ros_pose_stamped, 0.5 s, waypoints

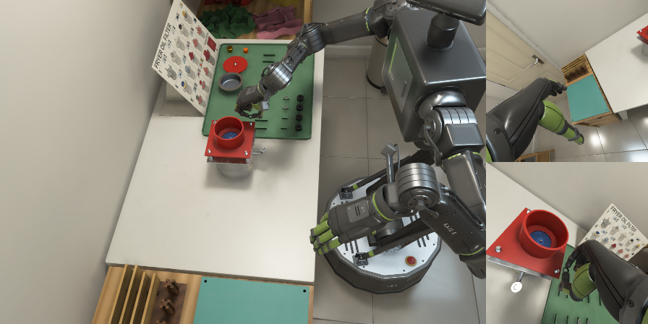R 528 -113 932, -1 0 -100, 94 -35 -1, 4, tips 18 31 106, 18 57 109, 7 43 70, -10 41 63, -22 40 57. L 347 478 1217, 0 0 -100, -100 0 0, 96, tips 15 12 123, 21 -106 124, 4 -106 125, -13 -107 122, -28 -104 102. Base. Camera 501 878 2087, 4 -57 -82, -99 6 -9
right_pose: {position: {x: 0.5280, y: -0.1130, z: 0.9317}, orientation: {x: -0.823, y: -0.568, z: 0.004, w: 0.003}}
right_gripper: {position: 0.0038}
right_thumb: {thumb_x: 0.0176, thumb_y: 0.0312, thumb_z: 0.1059}
right_index: {index_x: 0.0184, index_y: 0.0566, index_z: 0.1087}
right_middle: {middle_x: 0.0067, middle_y: 0.0435, middle_z: 0.0703}
right_ring: {ring_x: -0.0095, ring_y: 0.0406, ring_z: 0.0628}
right_little: {little_x: -0.0215, little_y: 0.0400, little_z: 0.0565}
left_pose: {position: {x: 0.3475, y: 0.4782, z: 1.2173}, orientation: {x: 0.707, y: -0.707, z: 0.000, w: 0.001}}
left_gripper: {position: 0.0960}
left_thumb: {thumb_x: 0.0150, thumb_y: 0.0120, thumb_z: 0.1231}
left_index: {index_x: 0.0211, index_y: -0.1056, index_z: 0.1242}
left_middle: {middle_x: 0.0040, middle_y: -0.1062, middle_z: 0.1253}
left_ring: {ring_x: -0.0126, ring_y: -0.1069, ring_z: 0.1215}
left_little: {little_x: -0.0282, little_y: -0.1044, little_z: 0.1022}
base: {forward: 0.0000, left: 0.0000, turn_left: 0.000}

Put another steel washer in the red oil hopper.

right_pose: {position: {x: 0.5299, y: -0.1062, z: 0.9231}, orientation: {x: -0.823, y: -0.568, z: 0.004, w: 0.003}}
right_gripper: {position: 0.0019}
right_thumb: {thumb_x: 0.0176, thumb_y: 0.0318, thumb_z: 0.1053}
right_index: {index_x: 0.0186, index_y: 0.0547, index_z: 0.1080}
right_middle: {middle_x: 0.0066, middle_y: 0.0436, middle_z: 0.0699}
right_ring: {ring_x: -0.0095, ring_y: 0.0406, ring_z: 0.0620}
right_little: {little_x: -0.0211, little_y: 0.0400, little_z: 0.0556}
left_pose: {position: {x: 0.3471, y: 0.4776, z: 1.2176}, orientation: {x: 0.707, y: -0.707, z: 0.000, w: 0.001}}
base: {forward: -0.0002, left: 0.0004, turn_left: 0.000}
